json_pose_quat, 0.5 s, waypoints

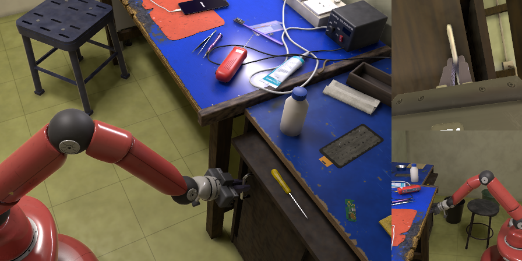R 180 -694 493, 37 -80 -47, 91 42 0, 10. Camera -529 -530 1524, 67 -2 -74, -3 -100 0
{"arm": {"position": [0.180, -0.694, 0.493], "rotation": [0.434, 0.461, 0.724, -0.276], "gripper": 0.010}}

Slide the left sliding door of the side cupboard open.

{"arm": {"position": [0.051, -0.753, 0.493], "rotation": [0.434, 0.461, 0.723, -0.276], "gripper": 0.000}}
